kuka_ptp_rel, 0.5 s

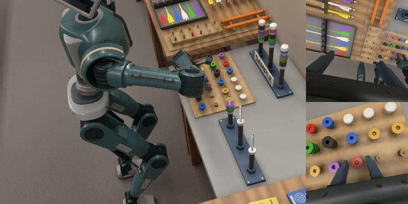R joints 89 33 -117 119 -136 68 101, 442 -106 812, 48 1 -88, 0 -100 -1, 44. L joints 136 38 -122 69 -57 102 -156, 507 303 1176, 0 0 -100, 0 -100 0, 110. Torso joints 359. Base. Camera 139 -1327 2049, 3 70 -72, 97 -20 -16

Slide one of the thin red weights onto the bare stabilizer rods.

R: GRIP(16.9)
